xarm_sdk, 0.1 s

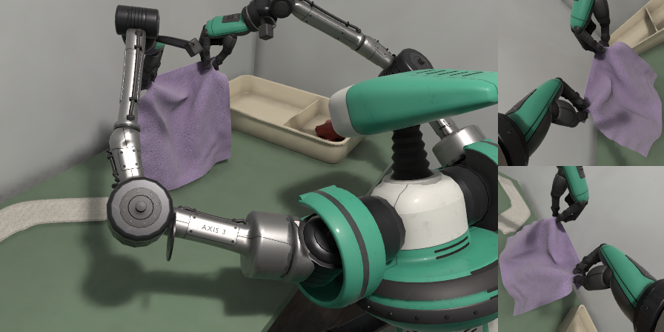R 657 157 279, 35 8 -93, 51 82 26, 0, tips 14 38 125, 24 52 126, 7 53 127, -10 43 56, -22 42 51. L 631 324 273, 35 6 -93, -78 58 -25, 1, tips 12 -35 125, 24 -49 125, 6 -52 126, -10 -43 56, -22 -42 51. Base. Camera -282 637 644, 72 -46 -52, -51 -86 6
right.set_servo_cartesian([657.4, 156.8, 279.4, 164.6, 14.3, 144.3])
right.set_gripper_position(0)
right.move_thumb(14.4, 38.1, 125.5)
right.move_index(23.5, 51.8, 126.0)
right.move_middle(7.2, 53.3, 126.5)
right.move_ring(-10.4, 43.1, 55.8)
right.move_little(-21.8, 41.8, 50.8)
left.set_servo_cartesian([631.3, 323.6, 273.0, -165.0, 14.6, -122.9])
left.set_gripper_position(6)
left.move_thumb(12.5, -34.7, 125.1)
left.move_index(23.7, -49.1, 125.3)
left.move_middle(5.9, -51.7, 126.5)
left.move_ring(-10.1, -42.6, 55.8)
left.move_little(-21.8, -41.6, 50.8)
base.move(0.0, 0.0, 0.0)

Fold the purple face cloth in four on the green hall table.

right.set_servo_cartesian([696.2, 139.6, 301.2, 161.8, 16.2, 141.9])
right.move_thumb(16.8, 60.4, 117.4)
right.move_index(20.8, 41.2, 122.0)
right.move_middle(5.7, 42.8, 121.2)
right.move_ring(-10.6, 42.7, 55.8)
right.move_little(-21.1, 40.9, 51.7)
left.set_servo_cartesian([666.7, 307.6, 295.0, -161.5, 16.2, -118.0])
left.set_gripper_position(0)
left.move_thumb(17.3, -56.7, 117.3)
left.move_index(20.7, -39.6, 121.5)
left.move_middle(5.3, -42.0, 120.8)
left.move_ring(-10.5, -42.1, 56.3)
left.move_little(-21.0, -40.8, 51.4)
base.move(0.1, 0.0, 0.0)
